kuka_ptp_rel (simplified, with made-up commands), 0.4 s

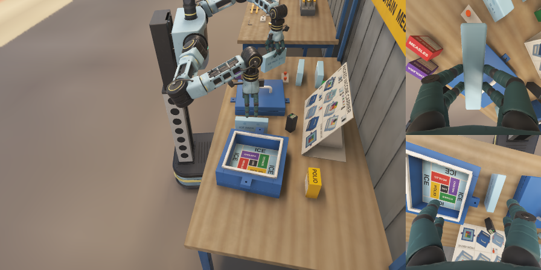R joints -62 72 83 120 93 -111 -76, 307 -468 262, 0 0 -100, 0 100 0, 112, tips 19 -66 131, 19 66 131, -19 66 131, -19 -66 131. L joints 112 13 -109 80 -67 81 7, 494 17 236, -1 1 -100, 57 -82 -1, 28, tips 19 22 130, 19 -22 131, -19 -22 131, -19 22 131. Torso joints 716. Base. Camera 191 -1381 991, -8 71 -70, 100 2 -10

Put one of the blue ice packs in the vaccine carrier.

R: PTP_REL {A1 0.02, A2 0.05, A3 0.02, A4 0.14, A5 0.05, A6 -0.04, A7 0.19}
L: PTP_REL {A1 -0.92, A2 -4.41, A3 0.51, A4 -4.88, A5 0.82, A6 0.70, A7 2.18}
L: GRIP(13.4)
